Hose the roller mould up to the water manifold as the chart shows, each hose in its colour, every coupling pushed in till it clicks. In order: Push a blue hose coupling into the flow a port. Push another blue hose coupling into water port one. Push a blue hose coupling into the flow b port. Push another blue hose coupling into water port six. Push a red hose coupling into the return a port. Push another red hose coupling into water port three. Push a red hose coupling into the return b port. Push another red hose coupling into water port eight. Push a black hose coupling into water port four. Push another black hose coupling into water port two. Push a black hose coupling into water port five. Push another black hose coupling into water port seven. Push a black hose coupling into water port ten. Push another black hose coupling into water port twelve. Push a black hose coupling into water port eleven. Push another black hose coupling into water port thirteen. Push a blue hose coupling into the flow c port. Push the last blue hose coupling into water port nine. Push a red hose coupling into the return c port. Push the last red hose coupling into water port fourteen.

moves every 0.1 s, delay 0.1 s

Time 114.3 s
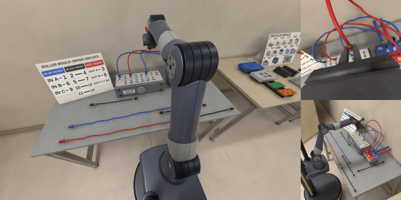C550 R500575434485571569598499521015e524533312 E489550

R516546518
R519549504
R520549490
R518547482
R514540483
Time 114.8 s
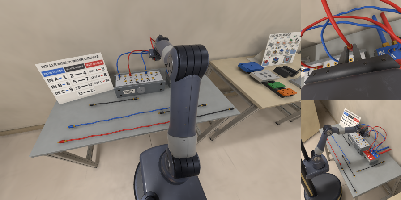C550 R509601438485570570598500521015e527535317 E489550

R509533488
R504523494
R501514497
R500506498
R500501499
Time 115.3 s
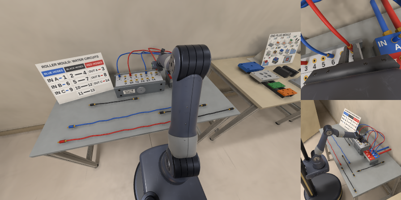C550 R512615434485570570598500521015e528536318 E489550

hold
R501499499
R501499499
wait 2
R500503499
R499507499
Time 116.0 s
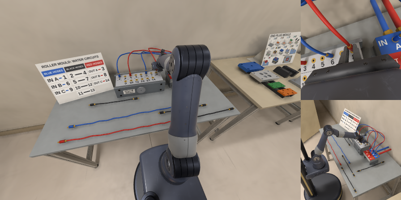C550 R512615434485570570598500521015e528536318 E489550

R499507499
R500505499
R501504499
R501504499
R501505499
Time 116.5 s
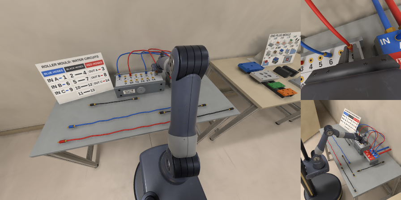C550 R512619434485570570598500521015e528537320 E489550

R501506499
R501506499
hold
hold
hold
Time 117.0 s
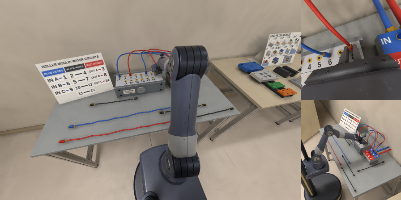C550 R512620435485570570598500521015e528537320 E489550

R501508499
R501512499
R501515499
R501516499
R501514499
hold
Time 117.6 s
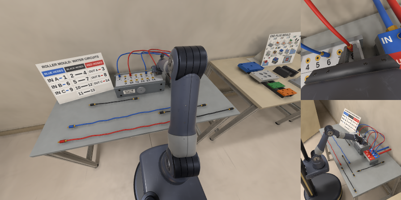C550 R512622435485568572598500521015e527538321 E489550

R501509499
R501507499
R501506499
hold
hold
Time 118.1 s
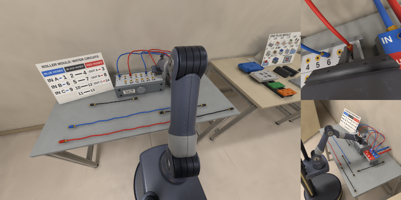C550 R512622435485569571598500521015e528538321 E489550

R501503499
R501501499498500500510
R501500499
hold
hold
hold
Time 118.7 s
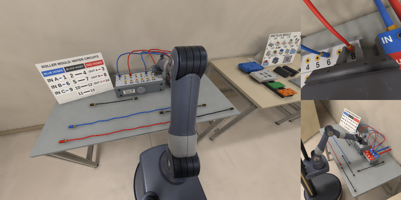C550 R512622434485570570598501521025e528538321 E489550

hold
hold
hold
R500499499
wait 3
R502493490
R504485479500499500500
R506476471499498499500
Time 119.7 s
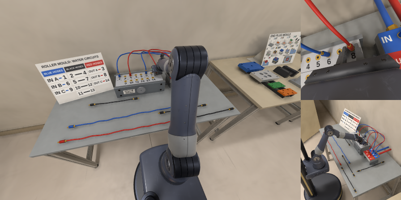C550 R512620431485570570598501521025e528535316 E489550

R508472467497496498500
R507473469493491497500
R505478476490487496521
R505479480488485495500
R504479481488485494500
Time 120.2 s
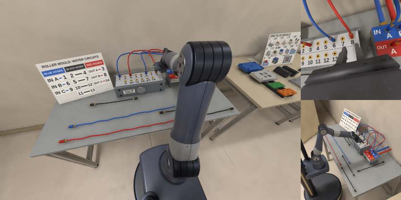C550 R516607417479578559593498536036e531528304 E489550

R503479480489485493500
R501481479490486493500
R496484478490486492500
R491488477491485491500
R486494478491485491500
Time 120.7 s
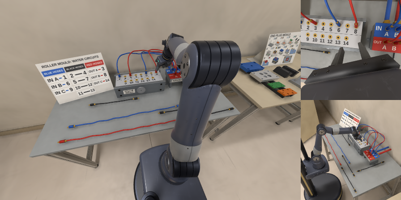C550 R515597405478590536580496560046e531527301 E489550

R483499479492485491500
R481504482492485490500
R480506483493486489500
R478509485494486489500
R478510486495485489500
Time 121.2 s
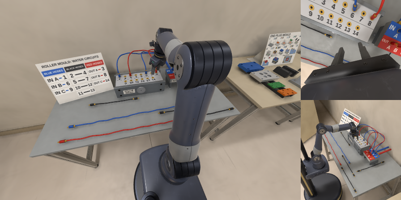C550 R505598395488598518559492580046e526528302 E489550

R478511487495486489500
R478511487496486489500
R478512487496485489500
R479511487497485488500
R479511488498486488500
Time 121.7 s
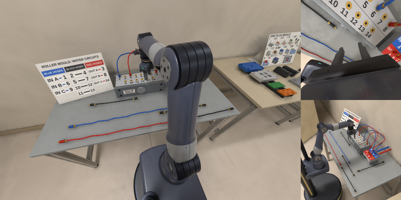C550 R493604388506599509532489594046e518530305 E489550

R478511487499486488500
R479511487500486488500
R479511487501485488500
R479512488501485488500
R478511488502486488500
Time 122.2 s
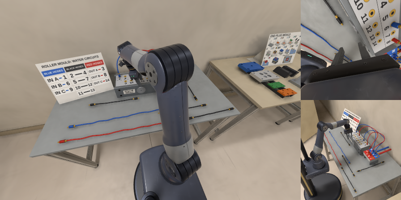C550 R481611382526596514503485599046e508532305 E489550

R478512487502486488500
R479513487503485488500
R480514488504485489500
R481515489505486489500
R482516490506486490500
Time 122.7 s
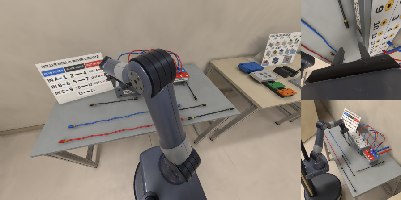C550 R469618375541587528472482594046e498535302 E489550

R483517490506485490500
R484520490506485490500
R485521491507486490500
R489521493506488492500
R492521495505490495500
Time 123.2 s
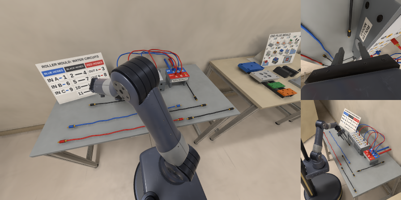C550 R460629370546573550445480581046e489539300 E489550

R495516497503495497500
R497510497501498499500
R499506498
hold
R501500500
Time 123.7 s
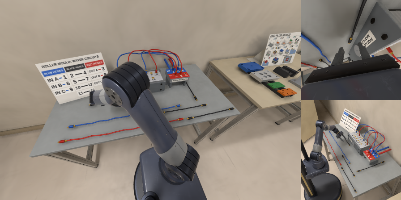C550 R458636369546569556438479576046e485541300 E489550

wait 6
R502499500
hold
hold
hold
R506503506499498498504
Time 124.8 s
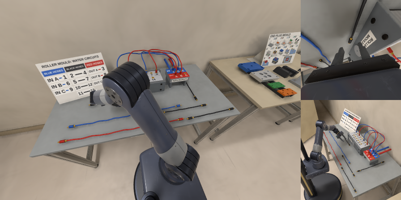C550 R458636369545569556438479576046e486541300 E489550

R513507513496495496500
R519512520493492494500
R522514524492491493500
R522519523493491493500
R519521519494491494500
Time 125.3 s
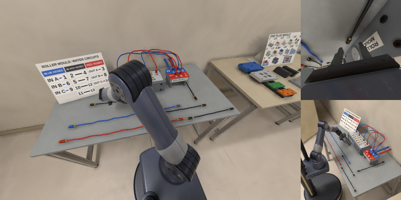C550 R467643380546571554427495568050e487544308 E489550

R513519510496495496500
R507516504
R503511501
R502507500
hold
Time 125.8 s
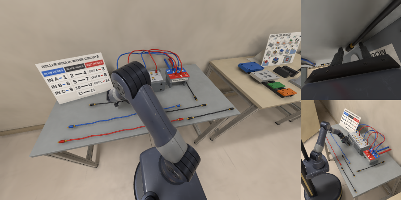C550 R471651383546571554424500565050e486547312 E489550

hold
R501501499500499500460
R501501499500499500460
R502501499500500500460
R502501499500501500465
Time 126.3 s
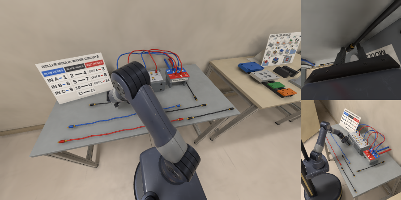C550 R471651383546570554424500564026e486547312 E489550

hold
hold
hold
hold
R502490500499501501500
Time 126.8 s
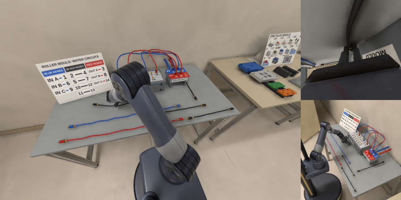C550 R471651383546570554424500565015e486547312 E489550

R502478500498503502500
R501471499496507504500
R501473497494512506500
R501476495493515508500
R501477493493515509500
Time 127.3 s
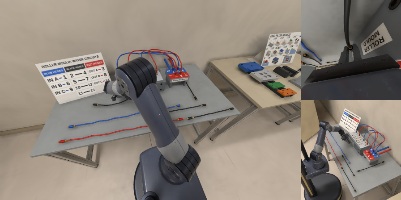C550 R471638382547578540435500576016e492542310 E489550

R501478491494516509500
R501480489494516509500
R501481487494516510500
R501482485495516510500
R501484483496515510500
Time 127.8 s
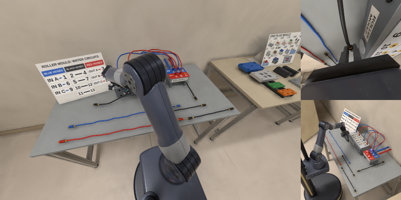C550 R471628375540590518461499592016e498538308 E489550

R501485482496515510500
R501486481497516511500
R501488480498516511500
R501489479498516511500
R501489480498516512500
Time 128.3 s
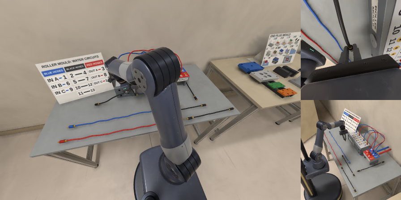C550 R470621365524597503490499599016e506532302 E489550

R500488481499515512500
R500486484500516511500
R501485495501516511500
R501486508502515511500
R500490517502515511500
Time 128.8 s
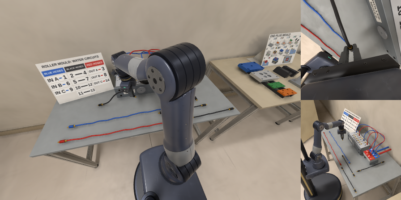C550 R470614361503600500519499598016e514527295 E489550

R500494521503516511500
R501496523504516511500
R501497522505515511500
R501498522505515510500
R500498522506516510500
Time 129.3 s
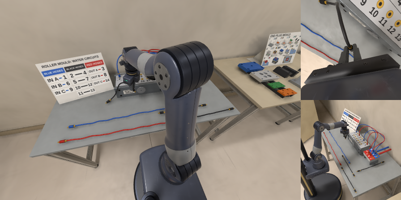C550 R470612373485598508547500588016e517527297 E489550

R500498522506516510500
R501497522507515509500
R501497523508515509500
R501498522508516508500
R501498522508516508500
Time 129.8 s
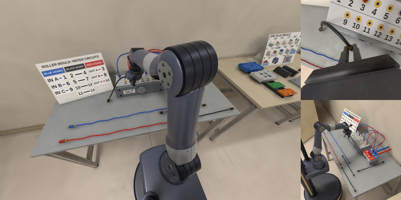C550 R470611385474593527571500570016e519527298 E489550

R500498522509516508500
R500497522510515507500
R501497522510515506500
R501498522510516506500
R500498522510516505500
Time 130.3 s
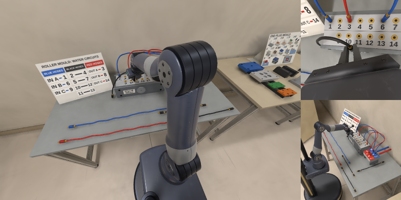C550 R470610398474582550589500546016e518528298 E489550

R501498522510516504500
R501498524511515504500
R500499533510513504500
R500500540507509503500
R500503541504506501500
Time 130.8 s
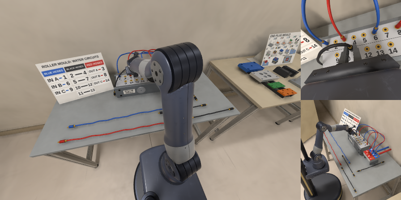C550 R469610415484571568597500523016e513532306 E489550

R501505533
R500507521
R500507510
R501504503
R501500501
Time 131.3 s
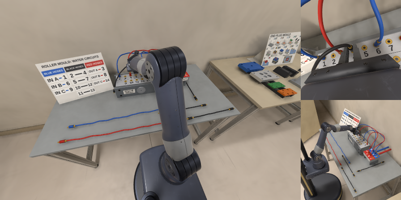C550 R469614425485570570598500521016e511537315 E489550

hold
hold
hold
hold
hold
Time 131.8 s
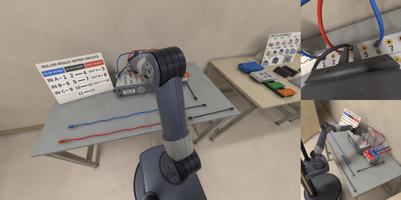C550 R469613425485570570598500521016e511537315 E489550

R501504499
R501507499
R501507499
R501505499
R501505499
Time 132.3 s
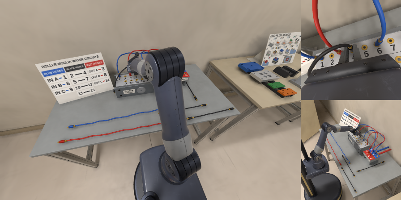C550 R469617425485570570598500521016e510538316 E489550

R501504499
R501505499
R501507499
hold
hold
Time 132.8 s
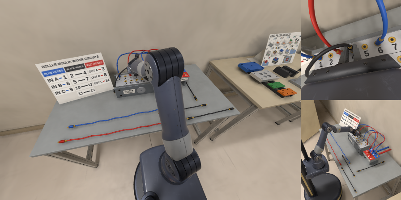C550 R469618425485569570598500521016e510538316 E489550

hold
hold
hold
hold
R501508499
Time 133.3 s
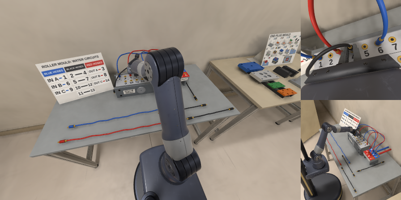C550 R469618425485569570598500521016e510538316 E489550

R501513499
R501515500
R501517500
R501514500
hold
